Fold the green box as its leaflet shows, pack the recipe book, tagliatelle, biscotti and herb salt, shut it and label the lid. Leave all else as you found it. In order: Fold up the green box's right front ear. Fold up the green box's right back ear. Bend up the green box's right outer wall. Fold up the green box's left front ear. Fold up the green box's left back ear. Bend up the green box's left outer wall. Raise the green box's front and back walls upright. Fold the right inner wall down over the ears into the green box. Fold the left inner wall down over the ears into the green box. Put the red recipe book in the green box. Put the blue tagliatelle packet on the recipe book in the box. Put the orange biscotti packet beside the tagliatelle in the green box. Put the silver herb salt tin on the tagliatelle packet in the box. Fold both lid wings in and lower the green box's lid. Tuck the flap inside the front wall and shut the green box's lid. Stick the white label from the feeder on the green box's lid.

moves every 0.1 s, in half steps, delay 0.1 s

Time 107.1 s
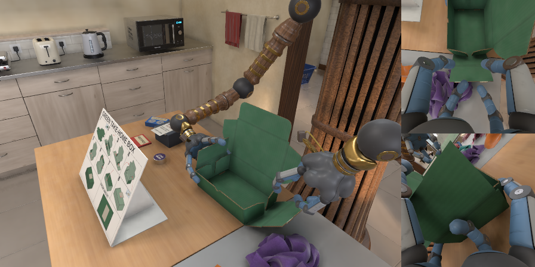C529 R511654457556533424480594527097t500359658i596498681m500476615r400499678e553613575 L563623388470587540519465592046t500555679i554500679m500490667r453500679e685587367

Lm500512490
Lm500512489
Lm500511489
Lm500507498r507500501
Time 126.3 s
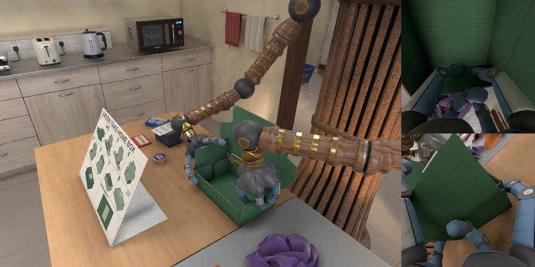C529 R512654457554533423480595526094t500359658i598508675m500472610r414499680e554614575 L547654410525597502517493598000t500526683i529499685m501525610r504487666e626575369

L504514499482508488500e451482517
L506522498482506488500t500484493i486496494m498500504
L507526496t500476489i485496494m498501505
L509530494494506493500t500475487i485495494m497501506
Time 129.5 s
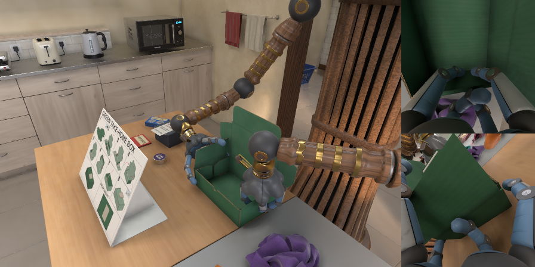C529 R511654457555533423480594526099t500359658i605509676m500477619r403500680e553613575 L547656409513597519521478595000t500523683i523498683m497528610r503487665e638580367

Rm500495491r495500500
Ri505500500m500496491r495500500
Ri503500500r495500500
Rm500501501r494500499
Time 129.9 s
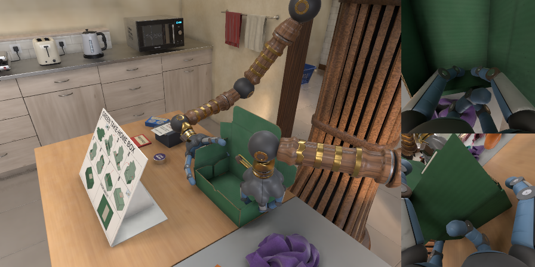C529 R511654457555533423480594526093t500359658i612509675m500471608r396500680e553613575 L547656409513597519521478595000t500523683i524498683m497528610r503487665e638580367

Rm500503505r494500499
Rm500503506
Rr497500499
Rm500501503
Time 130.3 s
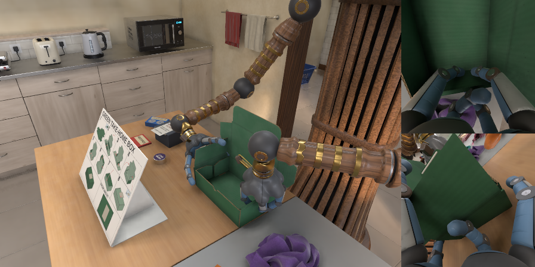C529 R511654457555533423480594526095t500359658i612509675m500474612r389500679e554613575 L547656409513597519521478595000t500523683i524498683m497528610r503487665e638580367

R501500502t500501501m500502504
Rt500502502m500502505
R502498501t500504503
Rt500503502m500499500
Rm500498497
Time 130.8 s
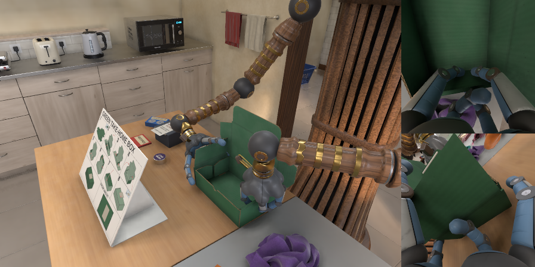C529 R511654457555533423480594526096t500360659i612509675m500475616r389500679e554613575 L547656409513597519521478595000t500523683i524498683m497528610r503487665e638580367

R495498512t500501501m500497495
R476494535502502501500m500498493
R461490556503504503500m500500498
R455486564503504503500t500499500m500501501
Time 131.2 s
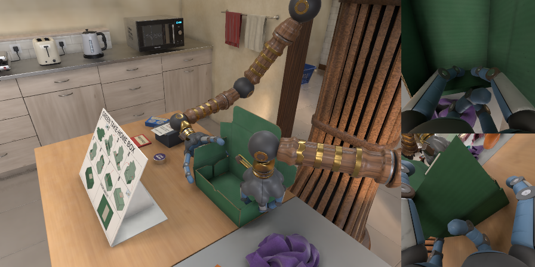C529 R509653461554534423480594527091t500362661i612509675m500473612r389500679e553613577 L547656409513597519521478595000t500523683i524498683m497528610r503487665e638580367

R453486566505502503500t500497498i500497501m500501503e475476529
R453484566505502503500t500497497i500494501r499500499e471474532
R455480566507502504500i500494501e475476531
R457470565512502507500t500499499i500495501e476474533
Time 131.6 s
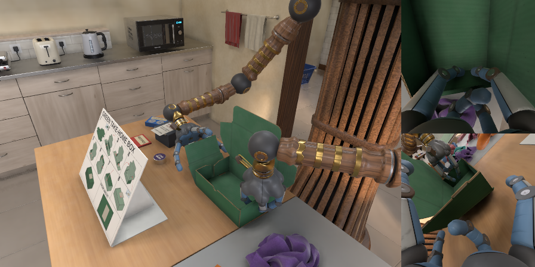C529 R498650475551537423479593530094t500360659i613506676m500474612r388500679e550609584 L547656409513597519521478595000t500523683i523498683m497528610r503487665e638580367

R459460565516500512500i500497501e473466540
R461452564515496519500
R469450554511490526500
R482452534503480534500
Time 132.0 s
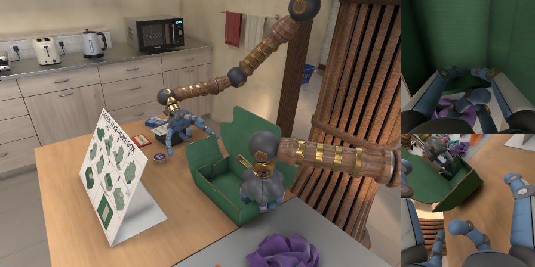C529 R488643490547550427470587539095t500359658i613501677m500474613r388500678e546603593 L547656410513597519521478595000t500523683i523498683m497528610r503487665e638579367

R492458517498474540500
R496460507495472543500
R499462502492468541500e479476516
R501464502492468539500
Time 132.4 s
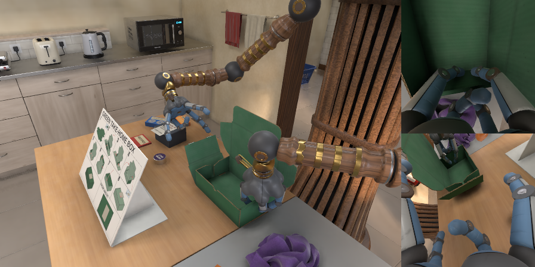C529 R484634495542562434439573530095t500359658i613501677m500474613r388500678e542598598 L547656410513597519521478595000t500523683i523498683m497528610r503487665e638579367

R499464504493468537500
R499466504495470535500
R501474502497476526500
R502488499499488511500
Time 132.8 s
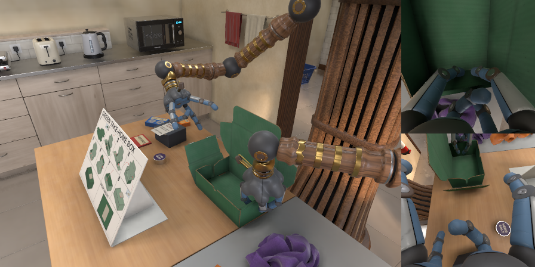C529 R484626496538571440415553508095t500359658i613500677m500474613r388500678e539593601 L547656410513597519521478595000t500523683i523498683m496528610r503487665e638580367

hold
hold
Ri494500501r504500500
Rt500510508i486500504r514500504
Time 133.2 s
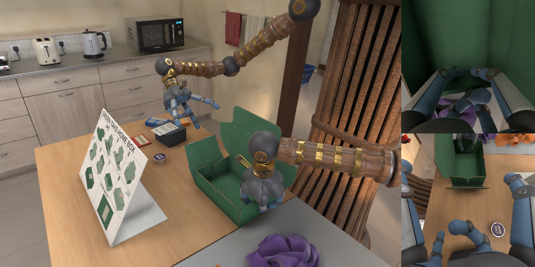C529 R484625496538572442413549503095t500359658i613500677m500474613r388500678e538592601 L547656410513597519521478595000t500523683i523498683m496528610r503487665e638580367

Rt500523516i483500505r517500505
Ri483500505r517500505
Rt500525514i482499504r518500504
R502498499t500526511i482499503r518500503
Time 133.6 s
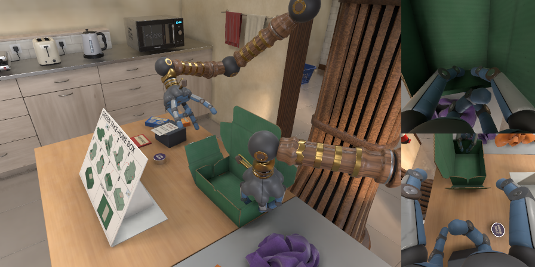C529 R484625496538572442413549504074t500380674i594501682m500474613r406500683e538592601 L547656410513597519521478595000t500523683i523498683m496528610r503487665e638580367

Rt500527509i482500502r518500502
Rt500527507i484500501r518500501
Rt500523503i488500500r518500500
Rt500519500i491500499r518500499
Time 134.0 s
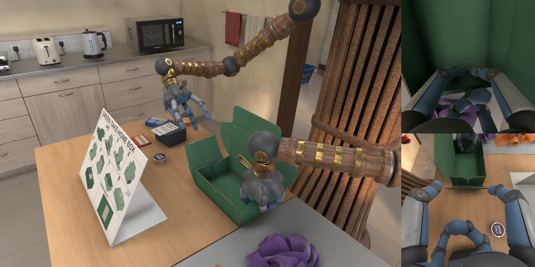C529 R484625497538572442413549504041t500413685i574500685m500474613r427500685e538592601 L547656410513597519521478595000t500523683i523498683m496528610r503487665e638580367

Rt500513499i494500499r517500499
Rt500512498i494500499r515500499
Rt500512497i495500498r513500499
Rt500511496i495500498r513500498
